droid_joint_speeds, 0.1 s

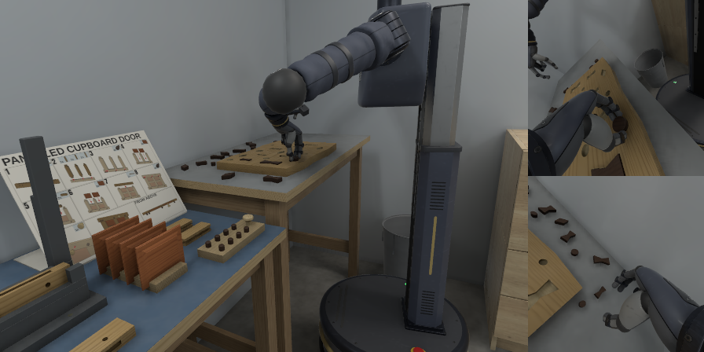R joints 83 88 -94 121 59 -51 44, 470 -385 972, 0 0 -100, 100 0 0, 50, tips 15 14 124, 23 80 125, 6 79 125, -10 40 66, -21 39 60. L joints 60 50 -85 121 90 -53 -43, 342 72 884, 0 -4 -100, 26 97 -4, 26, tips 15 -25 124, 24 -66 125, 7 -66 125, -10 -42 57, -22 -42 52. Torso joints 724. Base. Camera 92 1173 1133, 30 -91 -27, -95 -30 -5

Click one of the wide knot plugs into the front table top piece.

[0.00, 0.00, 0.00, 0.00, 0.00, 0.00, 0.00, 0.47, 0.000, 0.000, 0.000, 0.000, 0.000, 0.000, 0.000, 0.000, 0.000, 0.000, 0.000, 0.000, 0.000, 0.000, 0.000, 0.00, 0.00, 0.00, 0.00, 0.00, 0.00, 0.00, 0.89, 0.000, 0.000, 0.000, -0.002, -0.015, 0.009, 0.000, 0.000, 0.000, 0.000, 0.000, 0.000, 0.004, 0.004, 0.015, 0.000, 0.000, 0.000, 0.00]
